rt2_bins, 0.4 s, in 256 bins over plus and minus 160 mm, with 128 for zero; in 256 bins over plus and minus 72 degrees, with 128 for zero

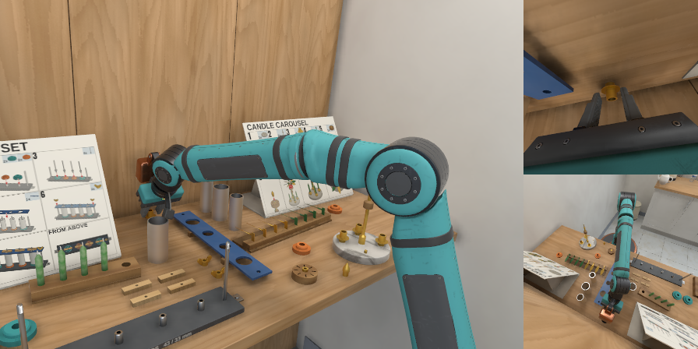R 936 73 30, 60 -13 -79, 20 98 0, 35. Camera 56 700 517, 59 -74 -32, -77 -64 8

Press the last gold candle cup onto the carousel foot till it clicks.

0 128 128 128 128 128 128 255
